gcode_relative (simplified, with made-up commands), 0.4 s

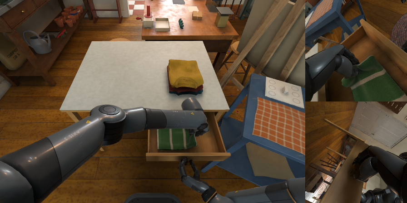R 326 -168 665, 98 -2 -21, 2 100 0, 16, tips 17 28 123, 25 62 125, 6 60 124, -13 55 120. L 468 -221 687, -1 23 -97, 0 97 23, 5, tips 15 -31 124, 24 -52 125, 6 -53 125, -13 -48 121. Base. Head 0 52. Camera 151 -1 1389, 60 0 -80, 0 -100 0

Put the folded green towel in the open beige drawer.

T1 G91 G1 X0.0 Y0.0 Z0.0 A0.0 B0.0 C0.0 S1.5
T2 G91 G1 X0.8 Y-12.9 Z-6.1 A0.0 B0.0 C0.0 S0.0
